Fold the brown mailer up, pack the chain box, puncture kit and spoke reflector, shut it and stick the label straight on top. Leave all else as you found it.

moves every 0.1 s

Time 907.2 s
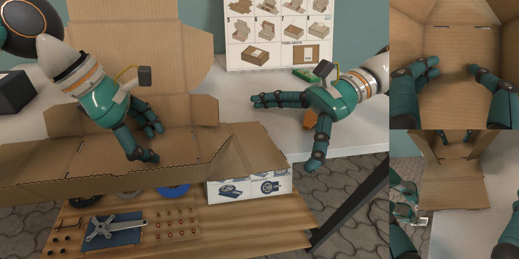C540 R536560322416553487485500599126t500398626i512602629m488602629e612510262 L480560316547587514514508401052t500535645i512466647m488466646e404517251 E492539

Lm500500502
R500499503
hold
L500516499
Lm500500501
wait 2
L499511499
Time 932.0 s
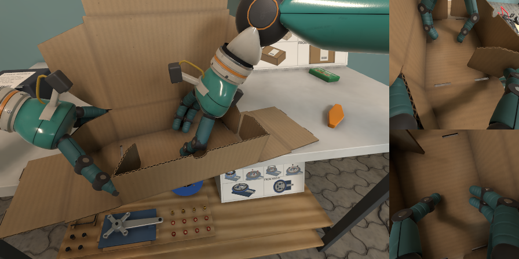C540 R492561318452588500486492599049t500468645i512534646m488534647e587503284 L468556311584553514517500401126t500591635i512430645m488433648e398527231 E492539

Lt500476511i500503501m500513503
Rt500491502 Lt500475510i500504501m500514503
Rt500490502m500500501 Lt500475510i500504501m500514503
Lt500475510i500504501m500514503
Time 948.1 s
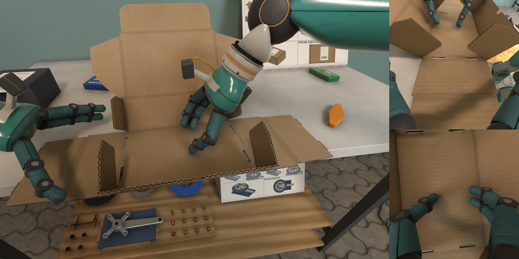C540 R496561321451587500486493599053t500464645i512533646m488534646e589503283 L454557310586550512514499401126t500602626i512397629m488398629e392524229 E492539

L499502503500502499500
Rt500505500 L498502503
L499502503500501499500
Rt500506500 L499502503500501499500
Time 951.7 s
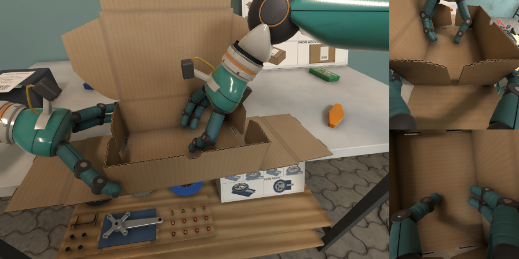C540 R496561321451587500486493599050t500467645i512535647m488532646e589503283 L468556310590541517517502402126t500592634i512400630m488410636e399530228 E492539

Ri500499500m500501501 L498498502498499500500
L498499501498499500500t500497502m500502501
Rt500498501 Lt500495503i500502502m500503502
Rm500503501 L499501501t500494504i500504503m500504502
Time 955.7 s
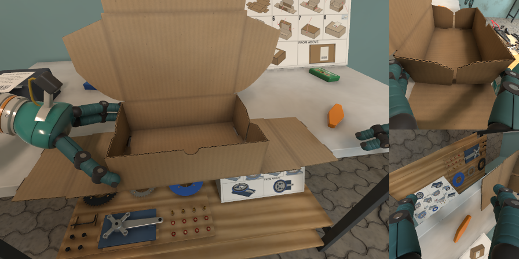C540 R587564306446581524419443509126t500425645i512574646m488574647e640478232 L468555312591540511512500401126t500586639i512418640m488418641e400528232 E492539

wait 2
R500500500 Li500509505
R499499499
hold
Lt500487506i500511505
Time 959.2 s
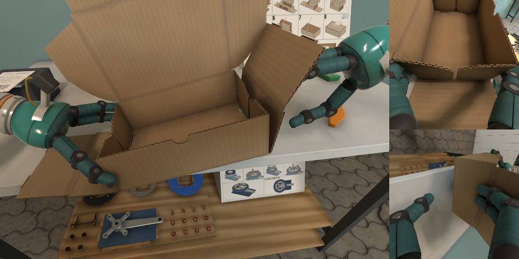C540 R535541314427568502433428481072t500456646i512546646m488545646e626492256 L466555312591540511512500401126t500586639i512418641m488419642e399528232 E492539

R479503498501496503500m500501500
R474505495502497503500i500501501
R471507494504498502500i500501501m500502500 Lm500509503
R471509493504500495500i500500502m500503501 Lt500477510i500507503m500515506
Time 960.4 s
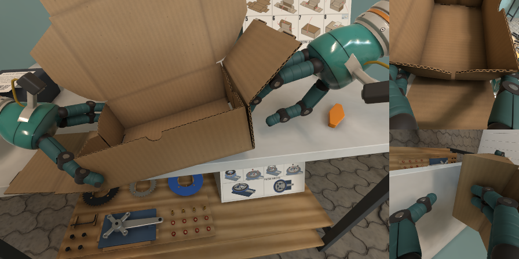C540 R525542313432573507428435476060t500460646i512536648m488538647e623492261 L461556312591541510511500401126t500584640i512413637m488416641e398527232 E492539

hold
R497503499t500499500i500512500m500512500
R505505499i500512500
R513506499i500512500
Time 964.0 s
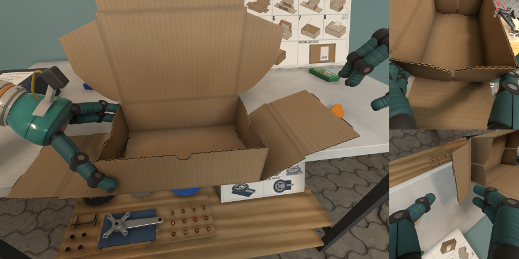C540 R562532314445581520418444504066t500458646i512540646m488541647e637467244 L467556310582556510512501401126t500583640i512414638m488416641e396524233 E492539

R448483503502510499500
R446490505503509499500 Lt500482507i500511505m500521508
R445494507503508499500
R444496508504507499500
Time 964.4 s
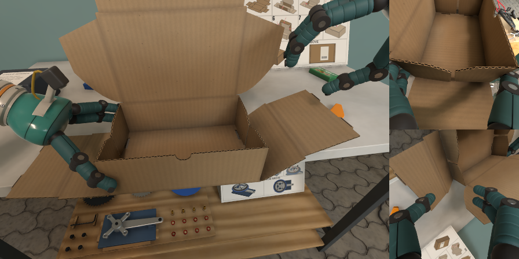C540 R539526316450582529417445513066t500458646i512541646m488541647e630476258 L467556310582556510511501401126t500583640i512414638m488416641e396524233 E492539

R445496508504507499500
R446496509504507499500
R454497514503506500500 L500501500
R461498520502504500500
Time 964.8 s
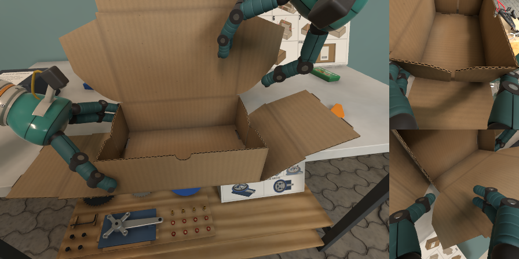C540 R516525321454581538418446518066t500458646i512541646m488541647e613488275 L467556310582556510512501401126t500583640i512414638m488416641e396524233 E492539

R474499525
R484500528501501500500
R490500527
R492500522 Lm500522508
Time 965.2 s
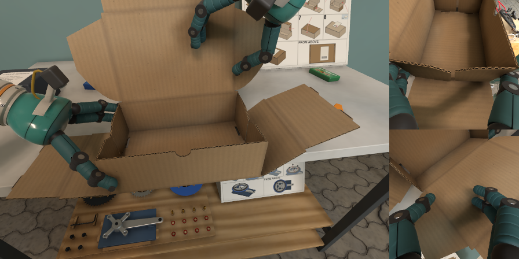C540 R508525331456580539418446519065t500458646i512541646m488539646e603490282 L467556310582556511513500401126t500583640i512414638m488416641e396525233 E492539

R495500513m500503500
Rm500504500
hold
Rm500505500
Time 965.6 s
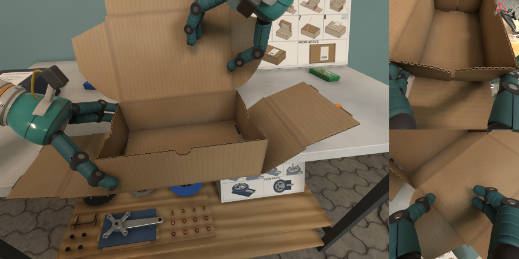C540 R507525335455580540418445518065t500458646i512541646m488539646e601490283 L467556310582556511513500401126t500583640i512414638m488416641e395525232 E492539

Rm500504501
R501501499t500496500i500504500m500508501
R508502492t500488500i500513500m500518500
R516503482t500482500i500520500m500527498
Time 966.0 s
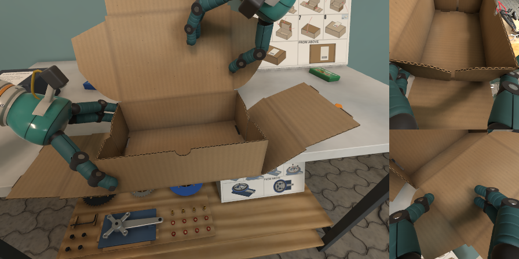C540 R508525334455580540418445518075t500453646i512545647m488546647e602490282 L467556310582556511513500401126t500583640i512414638m488416641e396525232 E492539

R525505472t500484500i500516500m500526497e529494480
R533505467t500498500i500501500m500511498 Lt500483507m500523509
R542505472498498500500t500495500i500504500m500510498
R548506479497495500500t500488500i500512500m500506501
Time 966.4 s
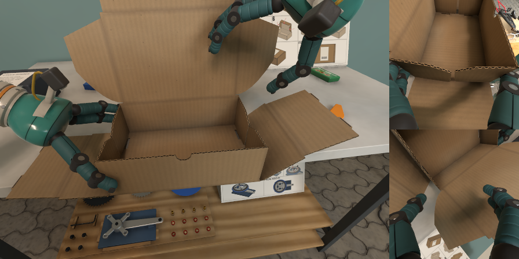C540 R521527322455580539418445518105t500442646i512557647m488569645e617486271 L467556310582556510512501401126t500583640i512414638m488416641e396525233 E492539

R552505486496494501500t500484500i500516500
R553505489496494501500m500501502
R553505491496494501500t500495499
R553505491496493501500i500501500
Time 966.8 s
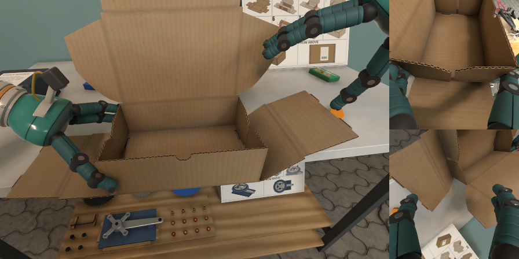C540 R544529316451581531418445514126t500426646i512573647m488575646e632473254 L467556310582556510512501401126t500583640i512414638m488416641e396525233 E492539

R553506491496494501500
R551508491497495501500
R549515490498496500500
R547522488499497500500
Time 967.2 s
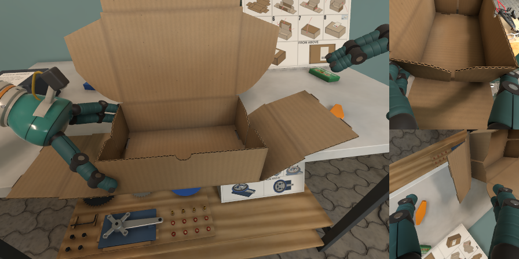C540 R564532313448582525418444511126t500425645i512574647m488574647e638461241 L467556310582556510512501401126t500583640i512414638m488416641e396525233 E492539

R544527487
R540531489 Lt500484507m500524509
R528538492
R515542495
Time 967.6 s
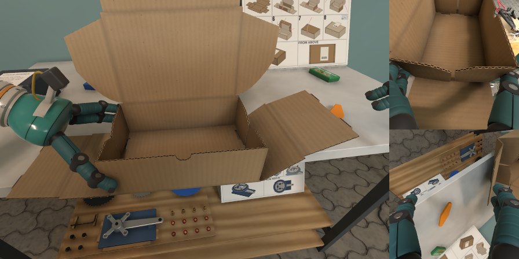C540 R583547308448582523417444510126t500425645i512574647m488574647e639460235 L467556310582556510512501401126t500583640i512414638m488416641e396525233 E492539

R505536497
R500526499
R499513500
R499504500
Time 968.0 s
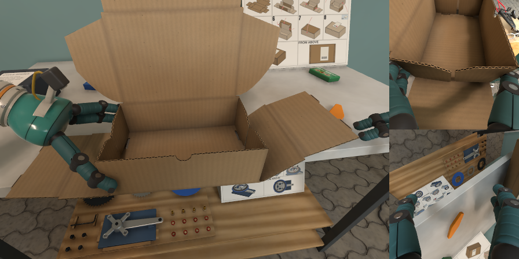C540 R584558307448582523417444510126t500425645i512574647m488574647e639470235 L467556310582556510512501401126t500583640i512414638m488416641e396525233 E492539

hold
hold
R490500495499501500500e499494504 L500504500
R480500490500502500500t500505500i500496500m500495500 L500506499
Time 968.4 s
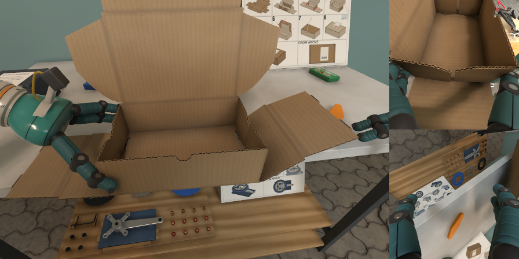C540 R583559306448582523417445510126t500425645i512574647m488574647e639469236 L467556310582556510512501401126t500583640i512414638m488416641e396525233 E492539

R473499488500503500500t500513500i500488500m500488500
R470497489500502501500i500489500m500488500
R469492496500500501500t500502501i500499500m500499500
R470488501500497502500t500507502i500495501m500495501
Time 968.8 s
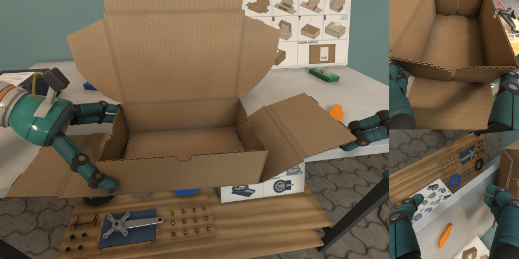C540 R571558302448582525418444512109t500437646i512562647m488562647e639468238 L467556310582556510512501401126t500583640i512414638m488416641e396525233 E492539

R471483505501495503500t500500499i500498500m500498500
R472482508501494503500t500504499i500493499m500493499
R472483508501493503500t500507499i500491499m500491499
R472484508500493504500t500508500i500496500m500496500
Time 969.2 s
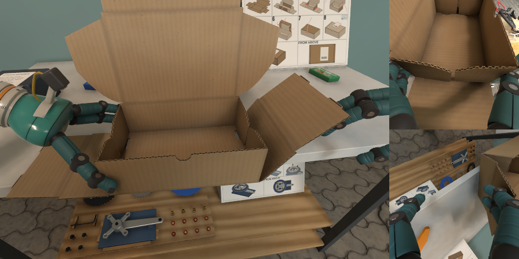C540 R559551304443579521420441506102t500439646i512558647m488558647e637472242 L467556310582556510512501401126t500583640i512414638m488416641e396525233 E492539

R473486507500493504500t500505501i500498501m500497501
R473488506500492504500t500510501i500493501m500492501
R475490505500492504500t500516500i500487500m500486500
R478492504500493504500t500518499i500486500m500485500
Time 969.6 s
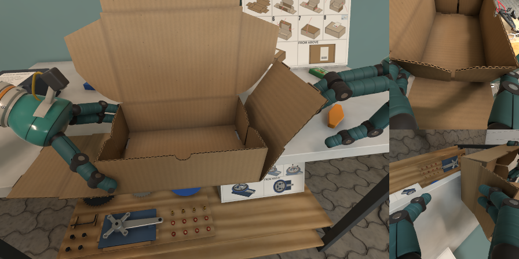C540 R547545306436576515423436497083t500450647i512550648m488550648e634479248 L466556310582556510512501401126t500584640i512414638m488416641e396525233 E492539

R481494503500494504500t500516498i500487499m500486499
R482496503500494504500t500514497i500488498m500487498
R483498503500494504500t500490500i500506499m500505499 Li500509505m500525509
R484499502500494504500i500511500
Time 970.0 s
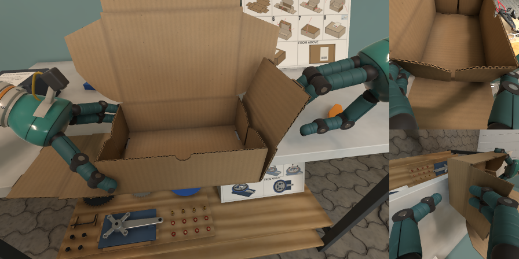C540 R538542307430571508428431489050t500468645i512534646m488534646e631484252 L466556310582556510512501401126t500584640i512414638m488416641e396525233 E492539

R487498502500495503500t500487501i500514500
R490499502500496502500i500510499
R494500501
R497500500i500507500
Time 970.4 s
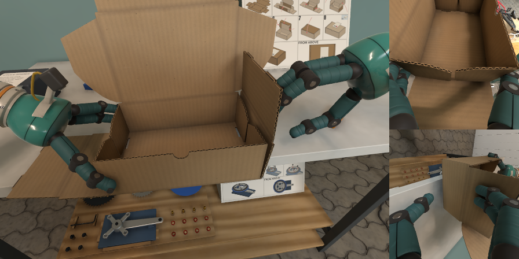C540 R534542308428569503432429484072t500455646i512544646m488543646e629488255 L466556310582556510512501401126t500584640i512414638m488416641e396525233 E492539

hold
hold
hold
R501493500i500503501
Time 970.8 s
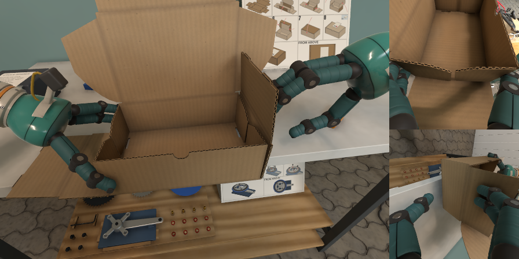C540 R533542308428569503432429484073t500455646i512547646m488543646e629488255 L466556310583555510512501401126t500584640i512414638m488416641e396525233 E492539

R501486499500501501500t500502500i500497501m500499501e504488499
R494490499t500504499i500497500m500497500
R486498499500500502500t500509499i500493500m500492500
R482504500t500515498i500489499m500488499
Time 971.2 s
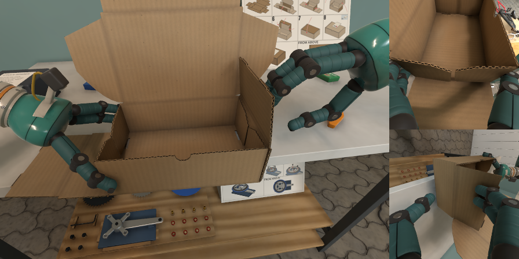C540 R531538307426567504433427485065t500459645i512542647m488540646e629486256 L466556310582556510512501401126t500584640i512414638m488416641e396525233 E492539

R482508499501500502500t500497500i500499500m500502500
R483511498503500503500t500493501i500504500
R484513497505500501500t500494501i500504500m500504500
R486512496505501494500t500497500i500505500m500502500
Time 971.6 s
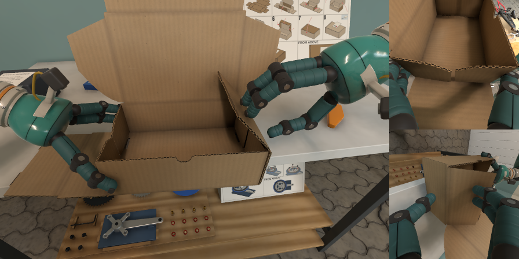C540 R524542307424565506435426482064t500458645i512539646m488541646e626491257 L467556310582556510512501401126t500584640i512414638m488416641e396525233 E492539

R488509497504502488500t500499500i500505501
R490506499503503485500
R493504500502503485500
R497502501501503491500
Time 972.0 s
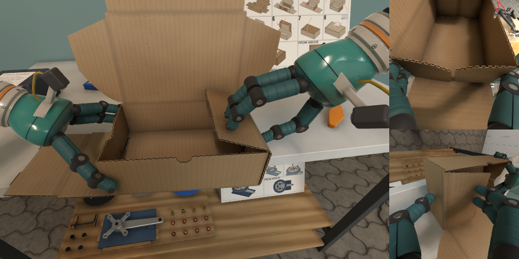C540 R520545305438578511422440481068t500457645i512544647m488541646e622490264 L467556310582556510511501401126t500584640i512414638m488416641e396525233 E492539

R499501501
R500501500500500499500i500499500
hold
Ri500498500 L500500500500500500500
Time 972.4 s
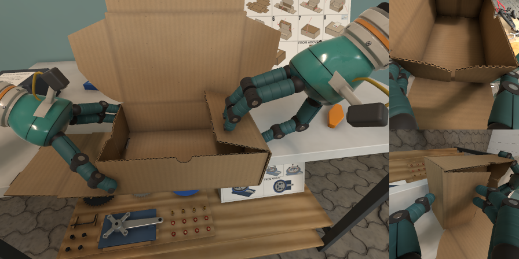C540 R520545306440579512420442481068t500457645i512544647m488541646e621490265 L467556310582556510511501401126t500584640i512414638m488416641e396525233 E492539

Ri500497500
hold
Ri500496500
Ri500496500 L500500500
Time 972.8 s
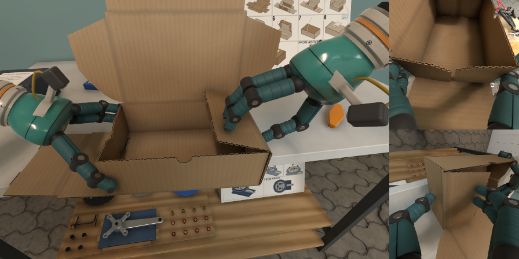C540 R520545305440579512420443481068t500457645i512544647m488541646e621490265 L467556310582556510511501401126t500584640i512414638m488416641e396525233 E492539

Ri500495500
hold
Ri500495500
Ri500495500 Lt500484507i500508504
R498504500500501495500i500495500 L500500500500500500500t500493504i500504502m500511505
R495506499500503489500t500501500m500499500 Lt500501500i500499500m500499500
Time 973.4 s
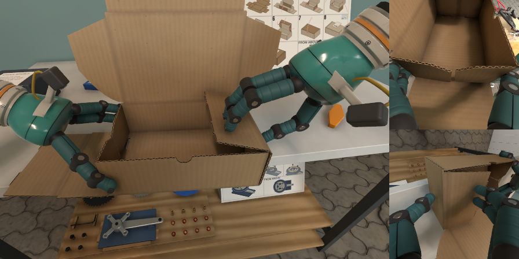C540 R520545305442581512419445482067t500457645i512542647m488541646e620490266 L467556310582556510511501401126t500584640i512414638m488416641e396525233 E492539

R494507499501504485500t500502500i500498500m500498500 Lt500501499i500499499m500499499
R494509499502504483500t500507500i500496500m500495500 Lt500499500
R495510500502504482500t500514498i500491499m500489499
R497511500501504482500t500522496i500483498m500483498
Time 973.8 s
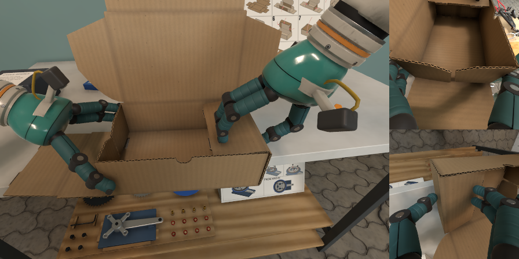C540 R518549305463591517407465486056t500464645i512539646m488536646e611492274 L467556310582556510511501401126t500586639i512412637m488414640e396525233 E492539

R498511500501505482500m500486498 Lm500501501
R498510499501504482500t500497501i500500501m500502501
R498510499501503483500t500497502i500502501m500503502 Lt500498501i500502501m500502501
R499511499501503485500t500500501i500501501m500501501 Lm500503502
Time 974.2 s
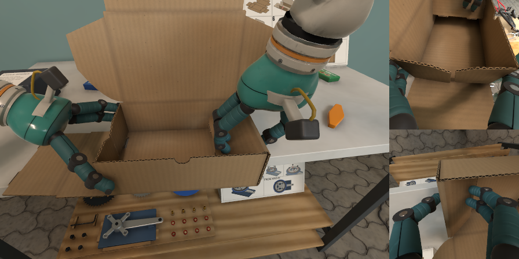C540 R518553305489597520401491491045t500469645i512534646m488529646e599493283 L467556310582556510511501401126t500586638i512412637m488414640e396525233 E492539

R502510500501503487500t500504500 Li500502502
R504511500501503490500t500505499i500496499m500495499 Lt500497502i500502502
R505511501500502494500t500505499i500496499 Lm500503502
R506510500500500497500i500496500m500496500 Li500503502
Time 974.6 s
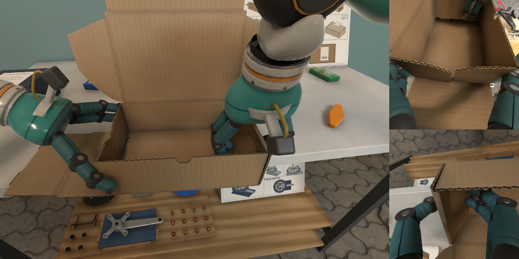C540 R520557305504598521400505494037t500474644i512530646m488526646e592495286 L467556310582556510511501401126t500586639i512411637m488414640e396525233 E492539

R507507500500500498500t500503500i500497500m500497500 Lm500504502
R508504500500500498500t500502500i500497500m500496500 Lm500504501
R506502501t500502500i500497500m500496500 Li500504501
Rt500502500i500497500m500496500 Lt500497502
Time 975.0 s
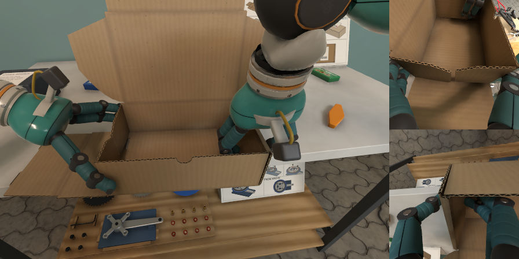C540 R522559305506598521400508494031t500478644i512527646m488524646e593495285 L467556310582556510511501401126t500586639i512412638m488415640e396525233 E492539

Rt500503500i500497500m500495500 Lt500496502
R500500500t500504499i500496499m500494499 L500500500
R500500501500500501500t500505499i500495499m500493499 L500502500i500502502
R501499502500500503500t500506498i500495499m500492498 L498506501499500500500m500504502
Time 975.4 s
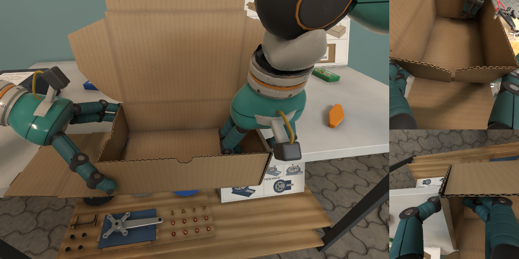C540 R522559306506598521400507494023t500482643i512523645m488521646e593495285 L467556310582556510511501401126t500586639i512413637m488415640e396525233 E492539

R502499502500499505500t500505499i500495499m500492498 L497508501t500496502
R502499501500499505500t500506499i500495499m500492498 Lt500496502m500502502
R501499500500499505500t500506498i500495499m500492498 Lm500498499
R500499500499499505500t500507498i500495499m500492498 Lm500498499
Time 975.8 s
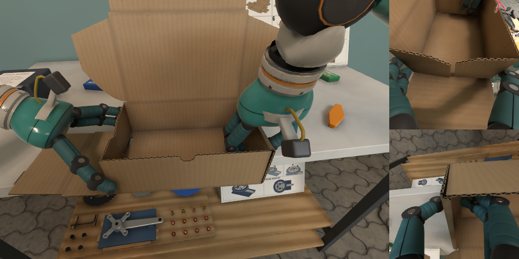C540 R523559306499598521400500493015t500485643i512518645m488517645e597495283 L466558310582556509511500401126t500584640i512413638m488417641e396525233 E492539

R500499500499499505500t500508497i500495499m500492498 Lt500498501
R500499500500499505500t500509497i500495499m500492498
R499499500500499504500t500510497i500494499m500492498 Lt500499501i500503501
R499499500t500510497i500494499m500492498
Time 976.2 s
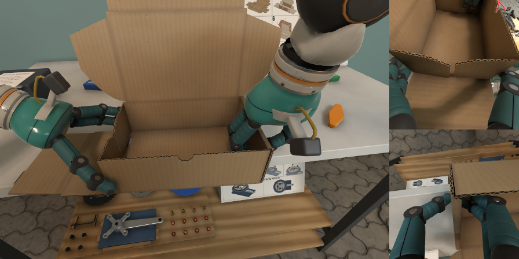C540 R523558306492598520401494492006t500489642i512513644m488512645e601494281 L466558310582556509511500401126t500584640i512412637m488416641e396525233 E492539

Rt500510496i500494498m500491497
Rt500511496i500494498m500490497 Lt500499500
R499501500t500512495i500493498m500489496
R499504500t500513494i500492497m500488495 Li500504502
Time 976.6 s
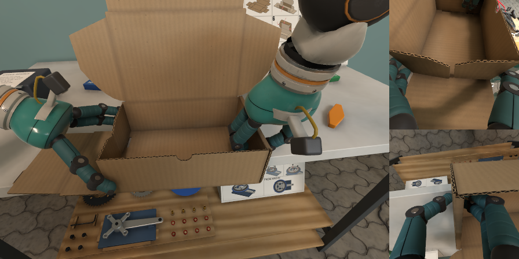C540 R523558306492598520401493491004t500490643i512512644m488511646e601494281 L466558310582556510512500401126t500584640i512412637m488416640e396525233 E492539

R499505500t500514494i500491497m500487495 Lt500501500
Rt500515493i500490497
R499502500t500516492i500490496m500486494 Li500504503
Rt500517492i500489496
Lt500499500
Rt500515493i500490496 Lm500499500
Rt500510496i500494498m500490497
Rt500507497i500497499m500493498 Li500505502
Rt500505498i500498499m500495498 Lm500501500
Rt500504499i500499500m500496499
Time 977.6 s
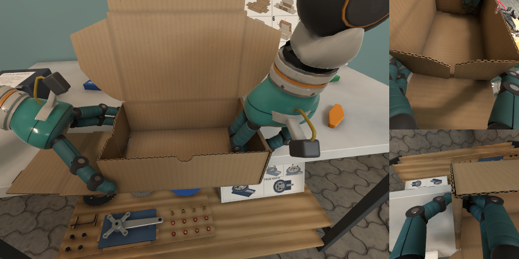C540 R523559306492598520401493491005t500490643i512512645m488511646e601495280 L466558310582556510512500401126t500584639i512412637m488415640e396525233 E492539

Rt500503499i500500499m500497499 Li500505503
Rt500502499i500501500m500498499
L501500500
Rt500502500m500499500
R500502500i500501501 L501500500500501500500
Rt500501500 Lt500500501
Rt500502500 Lt500501500
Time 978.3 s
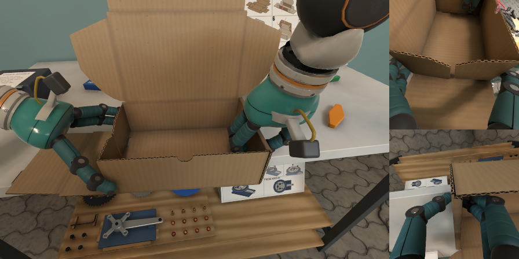C540 R523559306492598520401493491008t500489644i512514645m488512646e601495280 L466558310582556510512500401126t500585639i512413638m488415640e396525233 E492539

Rt500503499i500499500m500497499 Lt500509493i500494498m500490493
Rt500504499 L500500500t500511491i500492496
Rt500505499i500498500m500496499 L499499500500501499500i500491495
Lt500503498i500493496m500497498
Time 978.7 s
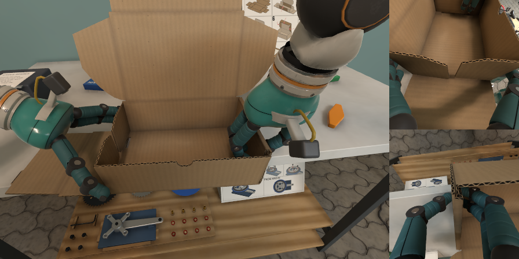C540 R523559306492598520401493491006t500489644i512513646m488512646e601495280 L466558310583555509511500401126t500595632i512405634m488407634e396525233 E492539

Rm500496499 L496498500500501497500i500497497
Rt500504498i500498499m500495498 L491496500501501494500i500502500
L483492497501502491500t500493505i500505502m500508505
L475486490501503488500t500487510i500512508m500512508
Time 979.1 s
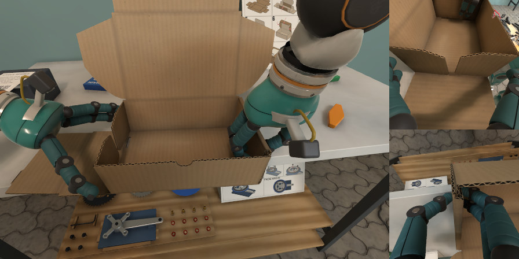C540 R523559306492598520401493491006t500490644i512513646m488512646e601495280 L463556310586550508510500400126t500595632i512404633m488406634e396525232 E492539

Rm500495499 L473481485501502488500t500488509i500512508
L479479481500501492500t500488508i500511507m500513508
L488481484500501495500t500487506i500513508m500512507
L496488491t500489504i500512507m500512505
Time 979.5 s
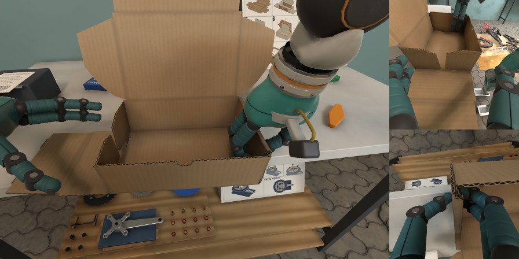C540 R523559306492598520401493491006t500489644i512513645m488512647e601495280 L454548303592538506507500400126t500580643i512417641m488420643e391525224 E492539

L500493497500500498500t500492501i500511504m500511502
L502494499500500498500t500496500i500512502m500512501
L502495499500500498500i500512501m500512500
L503495500t500498500i500512500m500511500
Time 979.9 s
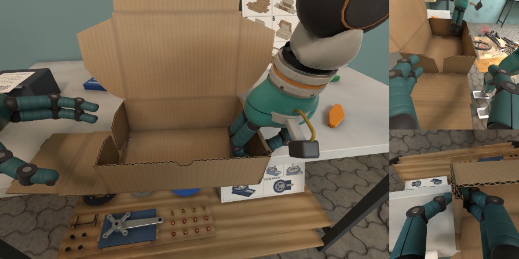C540 R523559306492598520401493491006t500489644i512513645m488512647e601495280 L454544302594535506507500400117t500570645i512434647m488438647e391525223 E492539

L503495500500500499500t500491500i500511500m500504500
L504495501500500498500t500490500i500504500m500504500
Rt500505498i500499500 L504496501t500490500i500504500m500503500
L504496501500500499500t500499501i500501500m500501500
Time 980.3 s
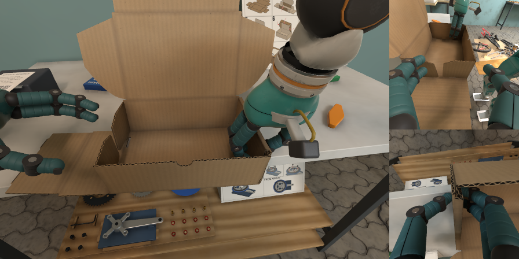C540 R523559306492598520401493491006t500490644i512513645m488512647e601495280 L455542302594533506507500400099t500559646i512443647m488444647e391525224 E492539

L504495501500500499500t500499501i500506500m500504500
L504495501t500498500i500502500m500501500
L504496501501500498500t500496499
L504496501i500502500m500502500
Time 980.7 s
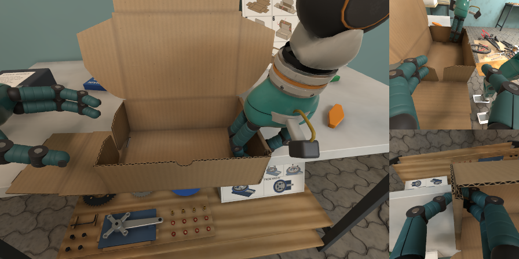C540 R523559306492598520401493491006t500490644i512513646m488512647e601495280 L457540302595532506507500400094t500558646i512447647m488446647e392526224 E492539

L504496501500500499500i500499500m500499500
L505496502500500499500t500499500
L506497502t500493500i500507500m500507500
L507496502500500499500t500488500i500511500m500511500
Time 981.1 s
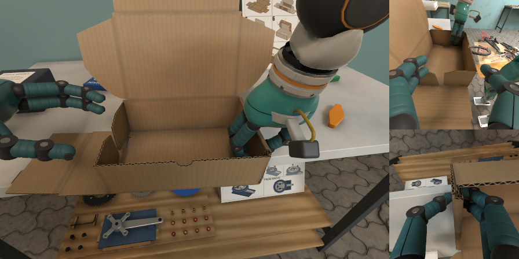C540 R523559306492598520401493491006t500490644i512513646m488512647e601495280 L459538303595529507507500400090t500554646i512448647m488447647e392526225 E492539

L509496503500500498500t500489500i500511500m500511500
L512496504500500498500t500492500i500512500m500512500
L513497504500500498500i500512500m500512500
L514498504t500496500i500512500m500512500
